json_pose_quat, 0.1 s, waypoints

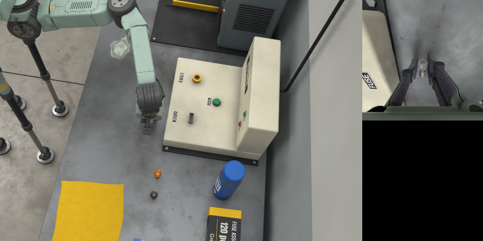R 712 -256 24, -1 20 -98, -100 -6 0, 20. Camera 808 -860 1230, 1 46 -89, 99 14 8
{"arm": {"position": [0.712, -0.256, 0.024], "rotation": [0.070, -0.726, 0.681, 0.074], "gripper": 0.020}}

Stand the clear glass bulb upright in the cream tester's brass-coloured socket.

{"arm": {"position": [0.712, -0.256, 0.026], "rotation": [0.075, -0.724, 0.682, 0.074], "gripper": 0.015}}
